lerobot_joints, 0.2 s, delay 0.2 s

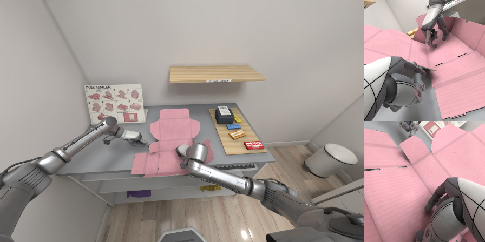R joints 21 29 -55 116 10 -72 42, 520 -57 7, 0 0 -100, 89 45 0, 23, tips 15 23 122, 17 78 123, 7 47 80, -11 43 71. L joints 42 45 -45 81 104 -67 -56, 615 203 30, -16 -17 -97, -13 98 -15, 0, tips 27 -85 102, 31 -116 132, 5 -44 70, -11 -41 63. Torso joints 776. Base. Head -7 42. Camera 136 -8 681, 73 -9 -68, -12 -99 0
{"right_j1.pos": 21.4, "right_j2.pos": 29.2, "right_j3.pos": -55.4, "right_j4.pos": 116.1, "right_j5.pos": 10.0, "right_j6.pos": -72.0, "right_j7.pos": 42.3, "right_grip.pos": 23, "right_thumb_x.pos": 15.1, "right_thumb_y.pos": 22.9, "right_thumb_z.pos": 122.4, "right_index_x.pos": 16.9, "right_index_y.pos": 77.8, "right_index_z.pos": 123.4, "right_middle_x.pos": 6.7, "right_middle_y.pos": 47.2, "right_middle_z.pos": 80.1, "right_ring_x.pos": -11.0, "right_ring_y.pos": 43.3, "right_ring_z.pos": 71.2, "left_j1.pos": 42.1, "left_j2.pos": 45.4, "left_j3.pos": -44.9, "left_j4.pos": 81.3, "left_j5.pos": 103.9, "left_j6.pos": -67.2, "left_j7.pos": -56.0, "left_grip.pos": 0, "left_thumb_x.pos": 27.2, "left_thumb_y.pos": -85.4, "left_thumb_z.pos": 101.8, "left_index_x.pos": 30.6, "left_index_y.pos": -116.5, "left_index_z.pos": 132.0, "left_middle_x.pos": 5.4, "left_middle_y.pos": -44.0, "left_middle_z.pos": 69.7, "left_ring_x.pos": -10.9, "left_ring_y.pos": -41.1, "left_ring_z.pos": 63.0, "t1.pos": 776.1, "forward.pos": 0.0, "left.pos": 0.0, "turn_left.pos": 0.0, "pan.pos": -6.9, "tilt.pos": 42.3}

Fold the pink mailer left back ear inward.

{"right_j1.pos": 21.3, "right_j2.pos": 29.0, "right_j3.pos": -55.8, "right_j4.pos": 115.1, "right_j5.pos": 10.1, "right_j6.pos": -71.6, "right_j7.pos": 42.2, "right_grip.pos": 26, "right_thumb_x.pos": 15.2, "right_thumb_y.pos": 22.1, "right_thumb_z.pos": 122.4, "right_index_x.pos": 15.9, "right_index_y.pos": 83.3, "right_index_z.pos": 125.4, "right_middle_x.pos": 6.6, "right_middle_y.pos": 46.8, "right_middle_z.pos": 81.0, "right_ring_x.pos": -10.8, "right_ring_y.pos": 43.4, "right_ring_z.pos": 71.7, "left_j1.pos": 37.6, "left_j2.pos": 48.8, "left_j3.pos": -47.1, "left_j4.pos": 101.6, "left_j5.pos": 90.0, "left_j6.pos": -54.9, "left_j7.pos": -43.0, "left_grip.pos": 0, "left_thumb_x.pos": 27.1, "left_thumb_y.pos": -85.3, "left_thumb_z.pos": 101.8, "left_index_x.pos": 31.6, "left_index_y.pos": -120.5, "left_index_z.pos": 130.0, "left_middle_x.pos": 5.5, "left_middle_y.pos": -43.9, "left_middle_z.pos": 68.9, "left_ring_x.pos": -10.9, "left_ring_y.pos": -41.1, "left_ring_z.pos": 63.0, "t1.pos": 775.4, "forward.pos": 0.0, "left.pos": -0.1, "turn_left.pos": 0.0, "pan.pos": -6.7, "tilt.pos": 42.4}
